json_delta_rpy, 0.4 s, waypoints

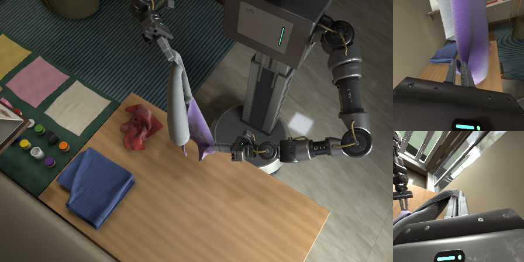R 540 -127 1567, 49 86 -17, 51 -12 85, 3. L 539 51 1110, 33 -90 -27, -86 -17 -49, 12. Base. Camera 1091 356 2482, -37 -27 -89, -54 84 -3

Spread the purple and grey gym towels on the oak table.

{"right": {"position": {"x": -0.1, "y": 0.2, "z": 0.5}, "rotation": {"roll": 0.1, "pitch": -0.1, "yaw": 0.0}, "grip": 0.00}, "left": {"position": {"x": 0.1, "y": 0.0, "z": 0.0}, "rotation": {"roll": 0.0, "pitch": 0.5, "yaw": 0.0}, "grip": 0.42}}
